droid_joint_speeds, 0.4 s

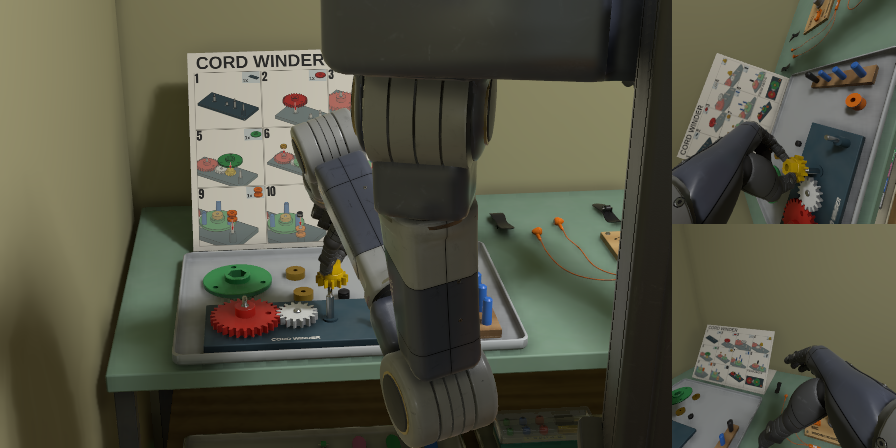R joints -4 33 -1 100 37 -73 12, 567 -12 1089, 16 68 -72, 92 15 35, 96, tips 15 -12 123, 21 106 124, 4 106 125, -13 107 122, -28 104 102. L joints -5 12 33 109 10 -80 -54, 471 348 901, 13 32 -94, -95 31 -2, 8, tips 15 -30 124, 15 -62 125, 7 -45 63, -10 -43 56, -22 -42 51. Torso joints 612. Base. Camera -781 150 1499, 91 14 -40, 15 -99 -1

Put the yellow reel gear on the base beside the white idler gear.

[0.00, 0.00, 0.00, 0.00, 0.00, 0.00, 0.00, 0.00, 0.000, 0.000, 0.000, 0.000, 0.000, 0.000, 0.000, 0.000, 0.000, 0.000, 0.000, 0.000, 0.000, 0.000, 0.000, 0.02, -0.01, 0.01, 0.00, 0.02, 0.00, -0.02, 1.00, 0.000, 0.000, 0.000, 0.000, 0.000, 0.000, 0.000, 0.000, 0.000, 0.000, 0.000, 0.000, 0.000, 0.000, 0.000, 0.000, 0.000, 0.000, 0.000]
